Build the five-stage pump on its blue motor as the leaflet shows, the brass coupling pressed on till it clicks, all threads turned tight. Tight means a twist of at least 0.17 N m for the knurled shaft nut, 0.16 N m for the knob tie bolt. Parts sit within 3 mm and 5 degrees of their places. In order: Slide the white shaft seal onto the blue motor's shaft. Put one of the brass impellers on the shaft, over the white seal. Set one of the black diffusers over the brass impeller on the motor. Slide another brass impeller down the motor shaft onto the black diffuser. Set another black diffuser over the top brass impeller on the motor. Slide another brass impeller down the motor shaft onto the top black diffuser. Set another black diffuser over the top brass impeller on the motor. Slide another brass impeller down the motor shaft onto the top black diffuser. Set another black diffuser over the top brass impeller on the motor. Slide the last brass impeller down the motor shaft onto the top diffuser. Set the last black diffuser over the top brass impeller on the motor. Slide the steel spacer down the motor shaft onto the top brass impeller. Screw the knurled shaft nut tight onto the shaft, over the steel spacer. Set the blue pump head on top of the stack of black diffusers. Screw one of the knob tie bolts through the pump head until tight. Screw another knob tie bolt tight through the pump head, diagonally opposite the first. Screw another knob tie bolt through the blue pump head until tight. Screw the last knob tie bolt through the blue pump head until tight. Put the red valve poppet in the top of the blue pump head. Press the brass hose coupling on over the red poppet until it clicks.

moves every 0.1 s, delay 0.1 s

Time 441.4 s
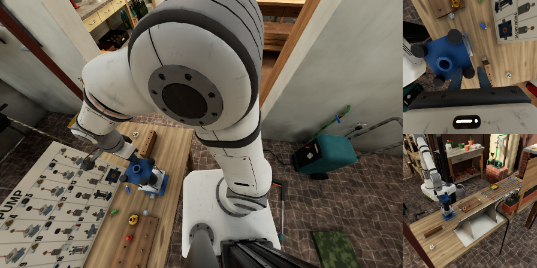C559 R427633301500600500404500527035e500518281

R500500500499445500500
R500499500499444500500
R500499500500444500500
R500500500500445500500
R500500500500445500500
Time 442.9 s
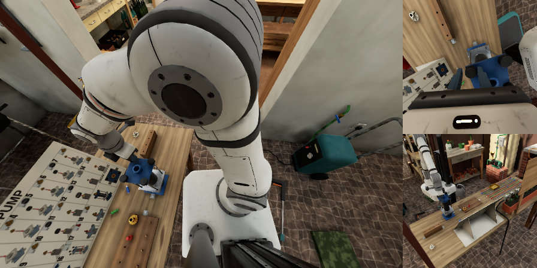C559 R427633301500600500598500482035e499518282

R500500500499445500500
R500500500499445500500
R500500500500445500500
R500500500500445500500
R500499500500457500500
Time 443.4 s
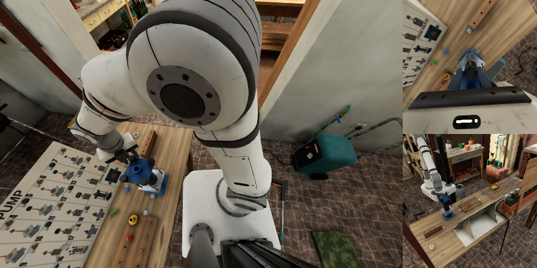C559 R427633301500600500565500576035e499519282

R500500500500479501500
hold
hold
R500499500
hold
R500500500500500500465
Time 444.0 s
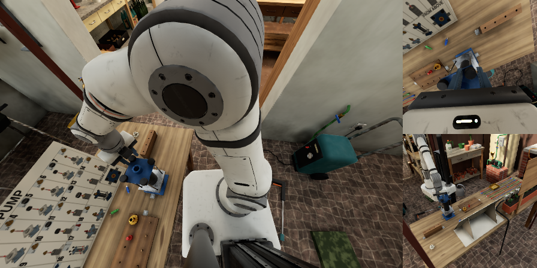C559 R427633301500600500550500586035e500518281

R500500500
hold
hold
R500500499500504500500
R500500499500523500500
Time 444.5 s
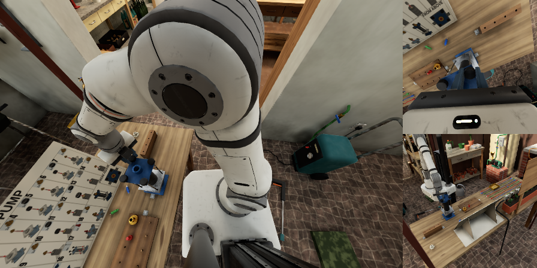C559 R427633301500600500552500585025e500518281

R500500499500544500500
R499500499500554500500
R499500499500556500500
R499500499500556500500
R498500499500556500500
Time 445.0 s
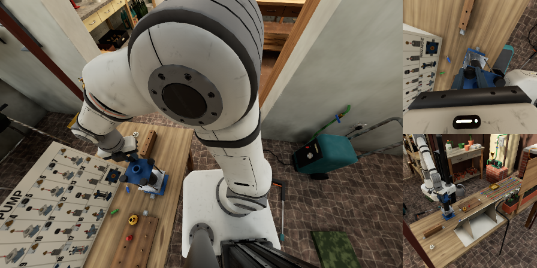C559 R427633302500600500600500509025e499518281

R498500498500556500500
R498500498500556500500
R497500499500556500500
R497500499500557500500
R496500499500557500500
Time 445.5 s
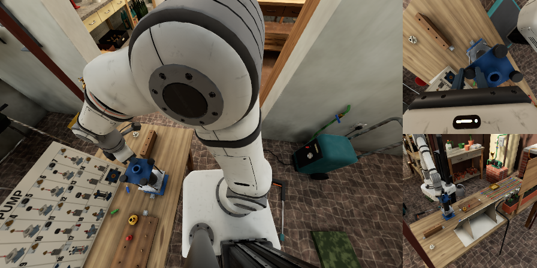C559 R427633302500600500558500418025e499518282

R496500499500556500500
R496500500500556501500
R496500500500556501500
R496500501501556501500
R496500501501556501500
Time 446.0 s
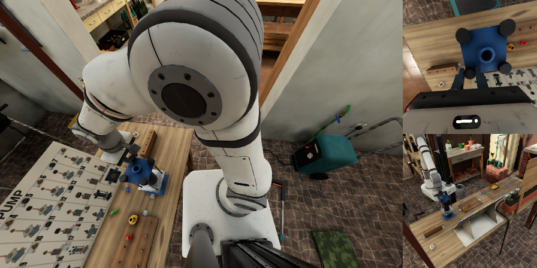C559 R427633301501600500459500409025e499518282

R496500501501556501500
R496500502501557500500
R496500502501557500500
R497500502501556500500
R497500503502556500500
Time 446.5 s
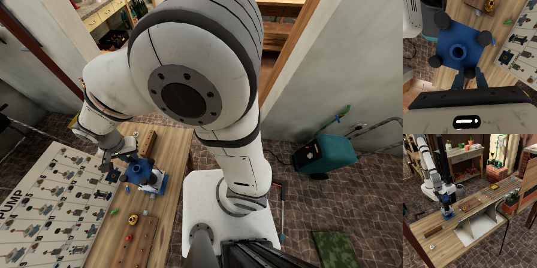C559 R427633301500600499400500490025e499518282

R498500503502556500500
R498500503501556499500
R498500502501556499500
R499500502501556499500
R499500502501556500500
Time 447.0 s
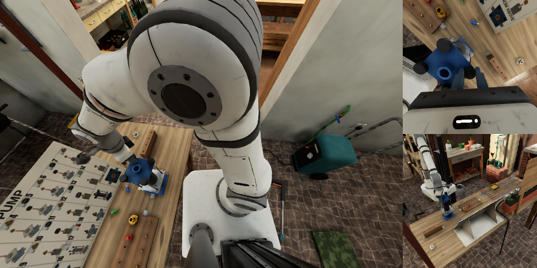C559 R427633301500600500441500581025e499518282

R499500502501556500500
R500500501500552500500
R500500501500533500500
hold
hold
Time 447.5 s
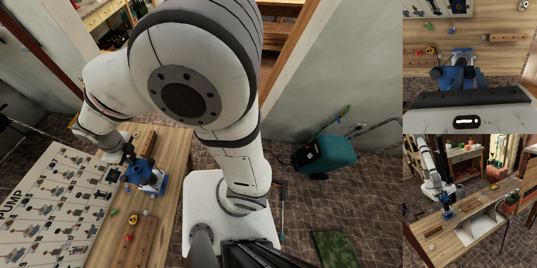C559 R427633301500600500509500600025e499518282

hold
R500499500500500500510
hold
hold
R500500500
R500500500500488500500
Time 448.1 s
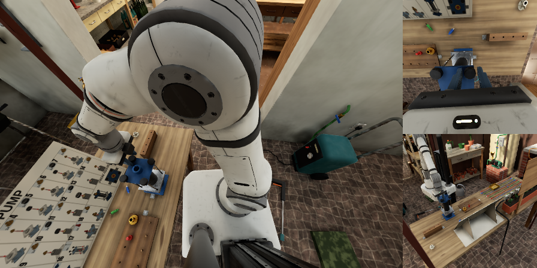C559 R427633301500600500509500600035e499518282

R500500500500466500500
R500500500500450500500
R500500500500445500500
R500500500500444500500
R500500500500444500500
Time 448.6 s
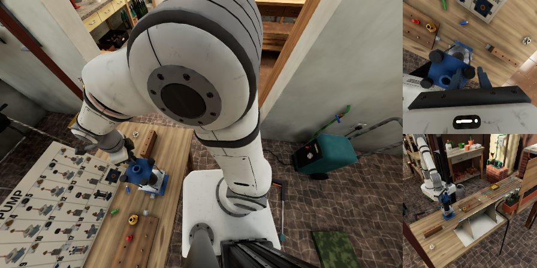C559 R427633301500600500438500579035e499518282

R500500500500445500500
R500500500500445500500
R500500500499445500500
R500500500499445500500
R500500500500444500500
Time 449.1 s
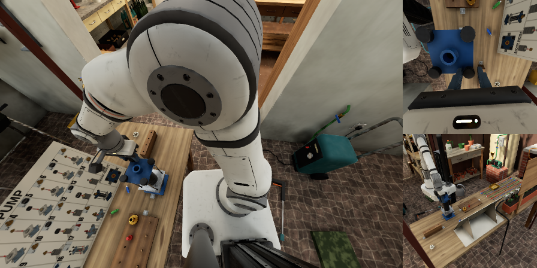C559 R427633301500600500401500486035e499519282

R500500500500444500500
R500499500500445500500
R500499501500445500500
R501500500500445500500
R500500500500445500500
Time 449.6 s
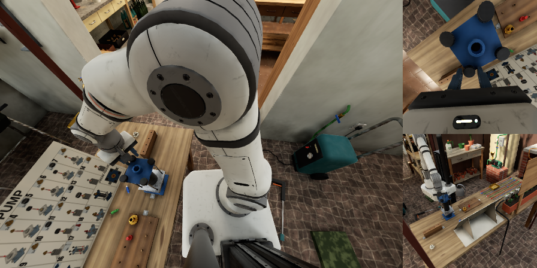C559 R427633301500600500462500407035e499518282

R500500500500444500500
R500500500500444500500
R500500500500445500500
R500500500500445500500
R500500500500445500500
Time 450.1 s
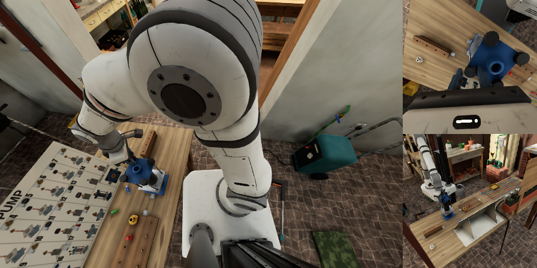C559 R427633301500600500561500421035e499519282

R500500500500445500500
R500499500500444500500
R500499500500444500500
R500500500499445500500
R500500500499445500500
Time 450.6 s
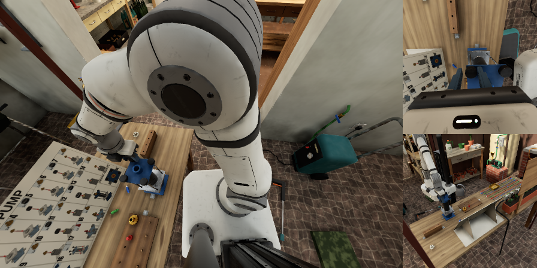C559 R427633301500600500599500513035e499519282

R500500500500445500500
R500500500500445500500
R501500500500457500500
R500500500500479500500
hold
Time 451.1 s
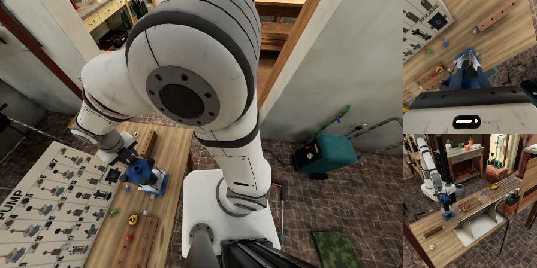C559 R427633301500600500551500586035e499519282

hold
hold
R501500500500500500465
hold
hold
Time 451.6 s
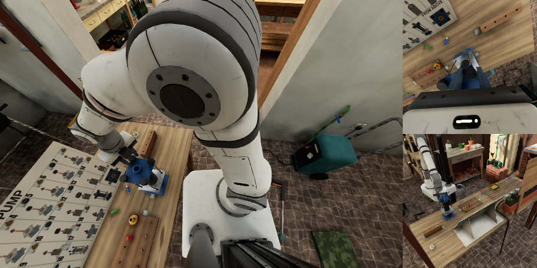C559 R427633301500600500550500587026e499519282

R499499500
hold
hold
R499499500500512501500
R499499500500535501500
R499499500500551500500
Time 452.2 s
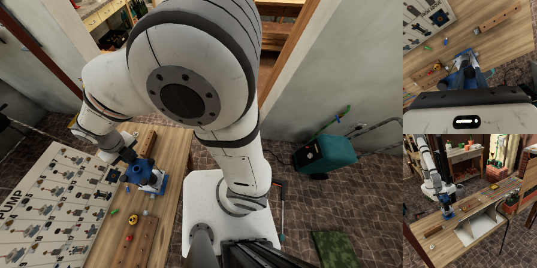C559 R427633301500600500562500579025e499519282

R499499499500555500500
R499499499500555500500
R498499499500556500500
R498499499501556500500
R498499499501556500500
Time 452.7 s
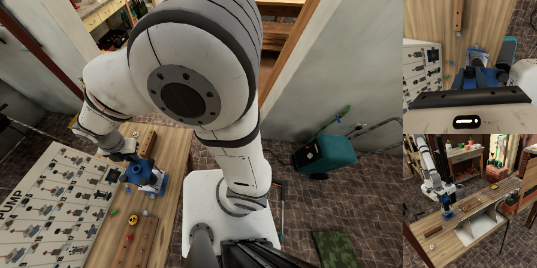C559 R427633302500600500599500488025e499519282

R497499499500556500500
R497499499500556500500
R497499499500556500500
R497499499500556501500
R496499500500556501500
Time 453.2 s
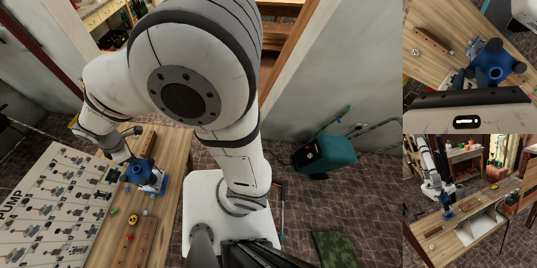C559 R427633301501600500539500408025e499518282

R496499500501556500500
R496499500501556500500
R496499501501556501500
R496499501501556501500
R496499501502556501500
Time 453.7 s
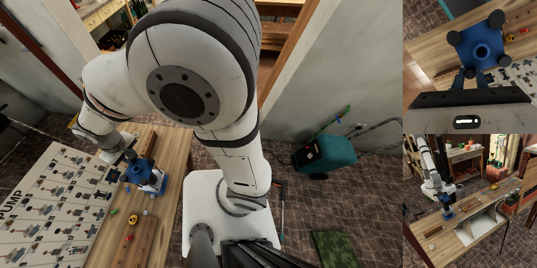C559 R427634301501600499440500420025e499519282

R497499502502555501500
R497499502501555500500
R497499502501556500500
R497499502501556500500
R498499502501556500500
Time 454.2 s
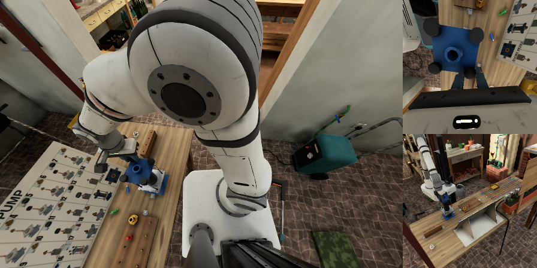C559 R427634301500600499401500511025e499518282

R498499502501556499500
R498499502501556499500
R499499502501556499500
R499499502501556500500
R499499501501555500500
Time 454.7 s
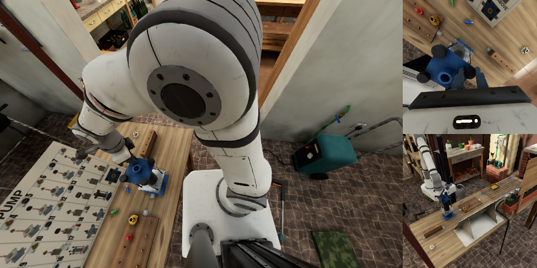C559 R427634301500600500460500592025e499519282

R499499501500543500500
R499499501500521500500
hold
hold
R499499500500500500510
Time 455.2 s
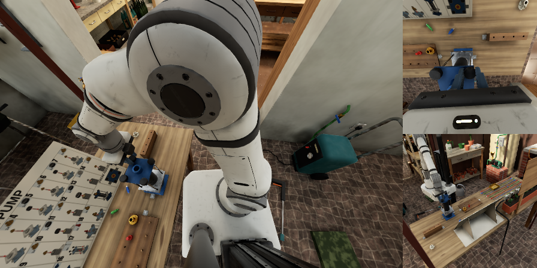C559 R427634301500600500509500600025e499519282

hold
hold
hold
R501500500500496500500
R501500500500479500500
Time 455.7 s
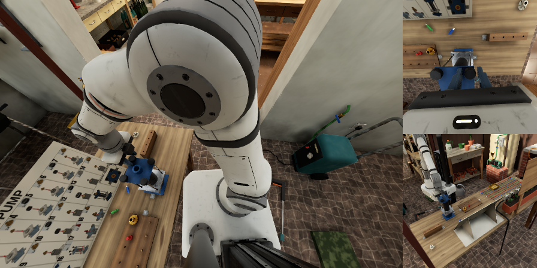C559 R427633301500600500507500600035e499519282

R500500500500460500500
R500500500500451500500
R500500500500450500500
R500500500500450500500
R500500500500449500500
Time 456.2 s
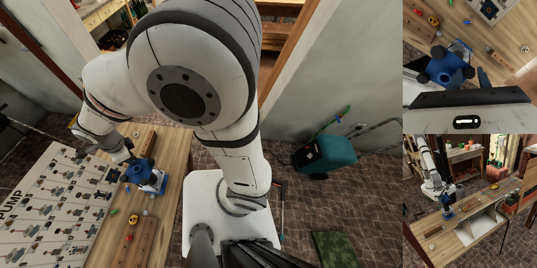C559 R427633301500600500429500570035e499519282

R500500500500449500500
R500500500500450500500
R500499500499450500500
R500500500499449500500
R500500501500449500500
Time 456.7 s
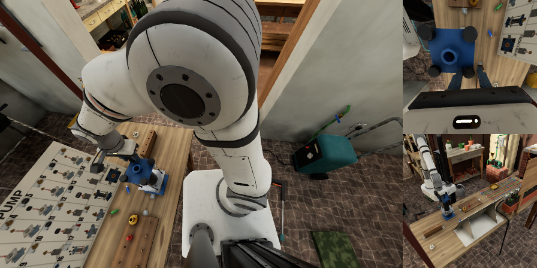C559 R427633301500600500402500483035e499519282

R500500500500450500500
R500499500500450500500
R500500500500450500500
R500500500500450500500
R500500500500449500500
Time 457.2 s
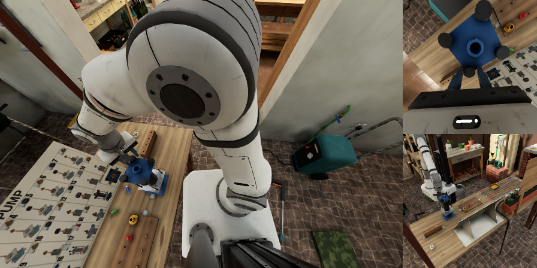C559 R427634301500600500457500410035e499519282

R500500500500449500500
R501500500500450500500
R500500500500450500500
R500499500500449500500
R500499500500449500500
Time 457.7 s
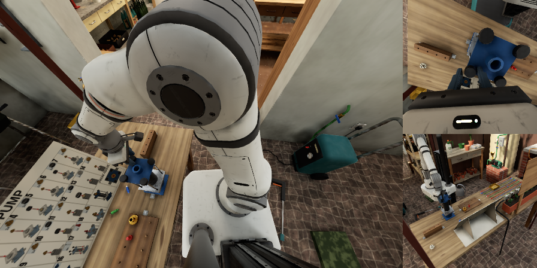C559 R427634301500600500540500408035e499519282

R500500500500453500500
R500500500500471500500
R500500500500490500500
hold
hold
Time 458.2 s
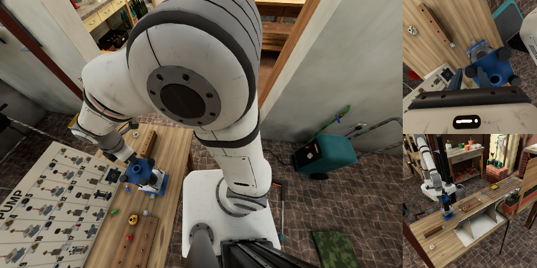C559 R427633301500600500582500443035e499519282

R500500500500500500465
hold
hold
hold
hold
hold
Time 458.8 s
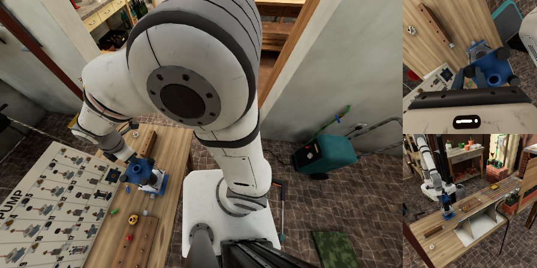C559 R427634301500600500582500443025e499519282

R498500501500512500500
R498500501500532500500
R498500501500546500500
R499500501500550500500
R499500501500551500500
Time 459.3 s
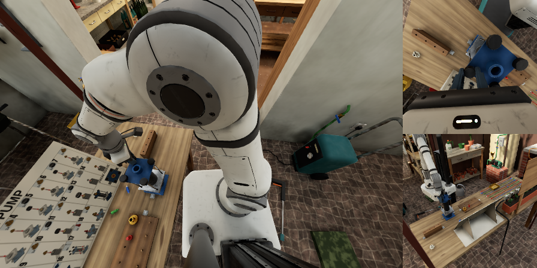C559 R427634301500600500537500407025e499519282

R499500501501552500500
R499500501501552500500
R499500501500551500500
R499500500501551500500
R499500500501551500500
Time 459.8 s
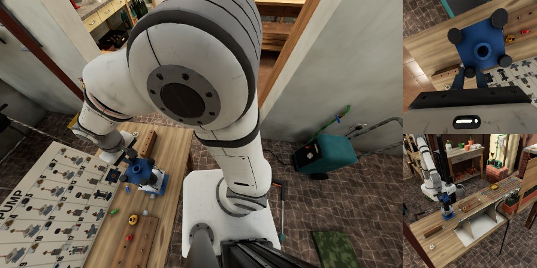C559 R427634301500600500445500417025e499519282

R499500500500551500500
R499500500500551500500
R498500500501551500500
R498500500501551500500
R498500500500551499500
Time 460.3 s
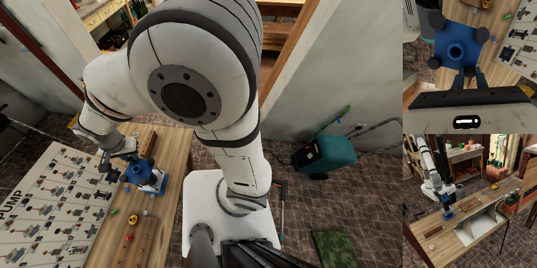C559 R427634301500600500401500487025e499519282

R498500500500551499500
R498500500500551500500
R497500500500551500500
R497500500501551500500
R497500500501551500500
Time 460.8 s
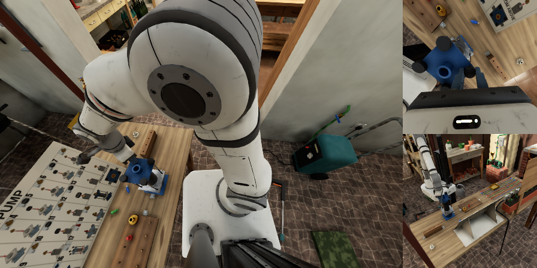C559 R427634301500600500439500579025e499519282

R497500500500541500500
R497500500500521501500
hold
R499500501
R499500501500502500500
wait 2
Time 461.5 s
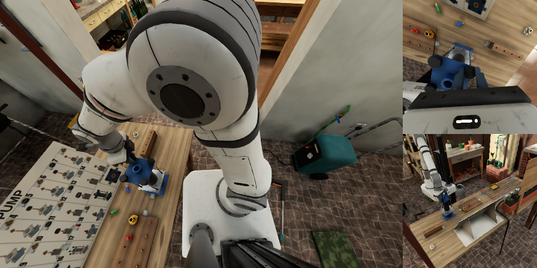C559 R427634301500600500470500595025e499519282

R499500501500501500510
hold
hold
hold
R500494500
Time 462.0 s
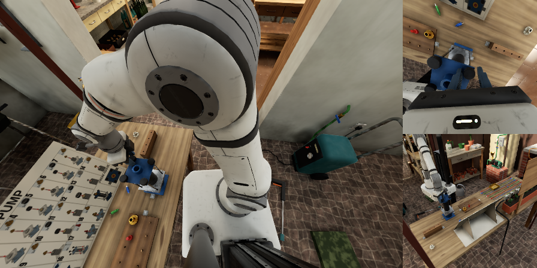C559 R427634301500600500471500596035e499519282

R500485500
R499480489500499500500
R496480472500497500500
R493484457500495500500
R492490450500494500500
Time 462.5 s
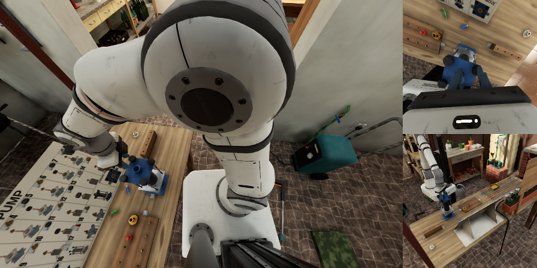C559 R425625291500600500467500594035e504517277

R491498448500494500500
R491504447500494500500
R491509448499494500500
R491514449499495500500
R491520451499495500500
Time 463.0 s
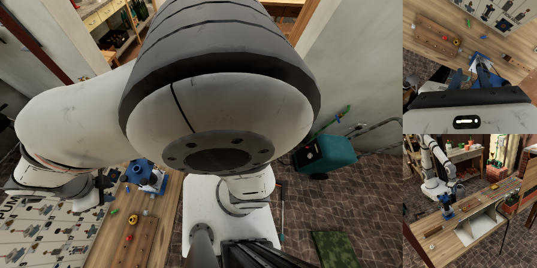C559 R421626265500600500458500591035e501517271

R492525453499494500500
R492530456500494500500
R493536461500494500500
R494542466499494500500
R495545471499494501500
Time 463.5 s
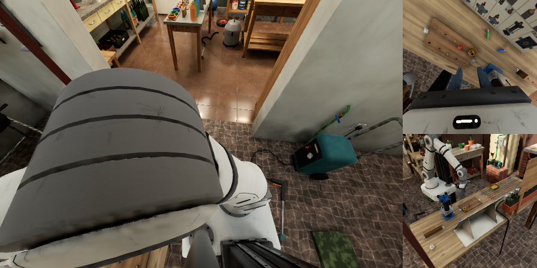C559 R417645239500600501447500585035e485525258

R496548477499494501500
R497551482499494500500
R497551488500495500500
R498549492500495500500
R500542495499495501500
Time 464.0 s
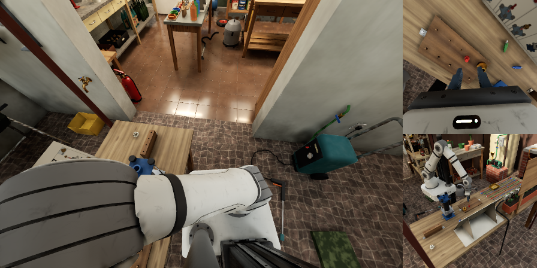C559 R416669231500600501439500580035e472536251

R500530498499497501500
R500517500500498500500
R500507500
hold
hold
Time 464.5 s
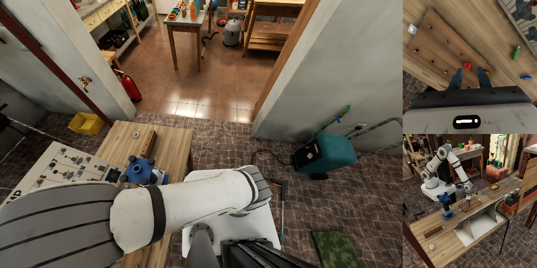C559 R415681230500600500436500577035e464545247

R503503499500500500495
R505508498
R505513498
R503514499
R501512499
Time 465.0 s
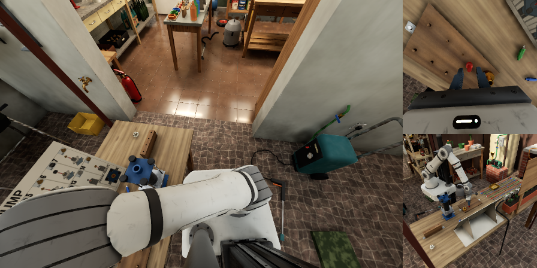C559 R417686229500600500436500577030e463547246

R500509500
R500504500
hold
hold
R500500500500500500495
hold
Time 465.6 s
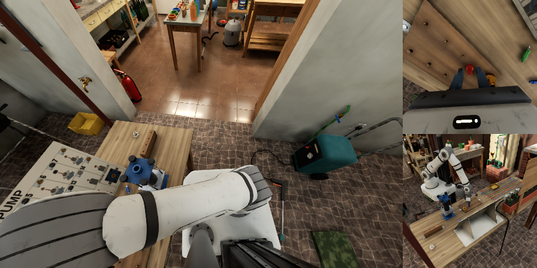C559 R417688229500600500436500577030e461549245

hold
R500500500500500500495
hold
R500500500500500500495
hold
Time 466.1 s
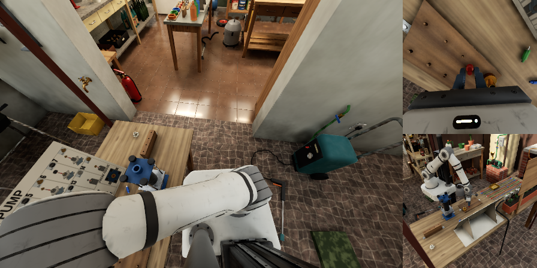C559 R417688229500600500436500577016e461549245

R500500500500500500495
hold
R500500500500500500497
hold
R501500500500500500497
R501498501
R500496501
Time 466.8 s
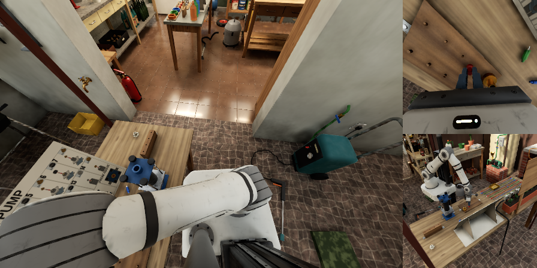C559 R417688229500600500436500577011e462548245

R500494500
R500492500
R500491500
R500490500
R500492500
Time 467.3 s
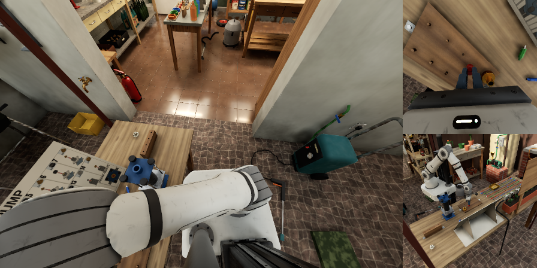C559 R417684229500600500436500577011e464546246

R500495500
hold
hold
hold
R500491500
R500479501
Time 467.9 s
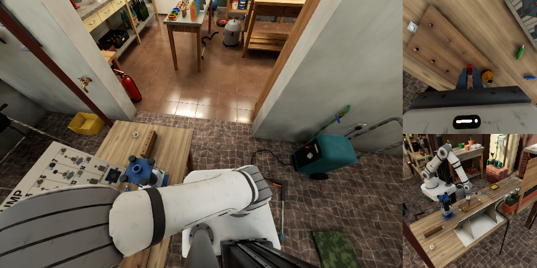C559 R417683229500600500436500577011e465544247

R502466504
R503456509
R505452516
R507452522
R508454527
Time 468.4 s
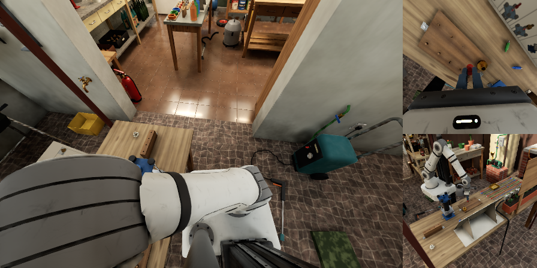C559 R419661234500600500436500577011e479530255

R510456530
R510459533
R511460535
R511462537
R512464538
